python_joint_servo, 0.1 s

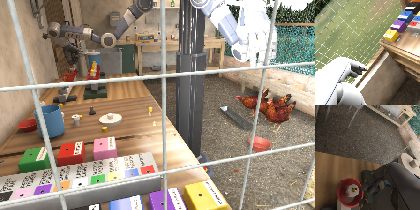R joints 30 52 3 48 -38 -115 108, 432 -543 987, 0 0 -100, -87 -49 0, 17, tips 16 33 123, 23 63 125, 7 66 125, -10 40 65, -22 39 59. L joints 100 45 -48 109 38 -97 10, 322 551 1110, 0 0 -100, -77 -64 0, 96, tips 15 12 123, 21 -106 124, 4 -106 125, -13 -107 122, -28 -104 102. Torso joints 704. Base. Camera 953 811 1221, -64 -67 -38, -72 69 -2
right.servo_j([0.518, 0.903, 0.057, 0.846, -0.662, -2.007, 1.878])
right.gripper.move(0.017)
right.move_thumb(0.016, 0.033, 0.123)
right.move_index(0.023, 0.063, 0.125)
right.move_middle(0.007, 0.066, 0.125)
right.move_ring(-0.010, 0.040, 0.065)
right.move_little(-0.022, 0.039, 0.059)
left.servo_j([1.751, 0.787, -0.840, 1.909, 0.666, -1.684, 0.166])
left.gripper.move(0.096)
left.move_thumb(0.015, 0.012, 0.123)
left.move_index(0.021, -0.106, 0.124)
left.move_middle(0.004, -0.106, 0.125)
left.move_ring(-0.013, -0.107, 0.122)
left.move_little(-0.028, -0.104, 0.102)
torso.move(0.704)
base.move(0.000, 0.000, 0.000)

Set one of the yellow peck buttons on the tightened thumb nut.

right.servo_j([0.472, 0.872, 0.111, 0.916, -0.724, -2.006, 1.808])
right.gripper.move(0.025)
right.move_thumb(0.015, 0.027, 0.125)
right.move_index(0.023, 0.067, 0.125)
right.move_middle(0.007, 0.067, 0.125)
right.move_ring(-0.010, 0.040, 0.066)
right.move_little(-0.022, 0.039, 0.060)
left.servo_j([1.751, 0.787, -0.841, 1.908, 0.666, -1.684, 0.166])
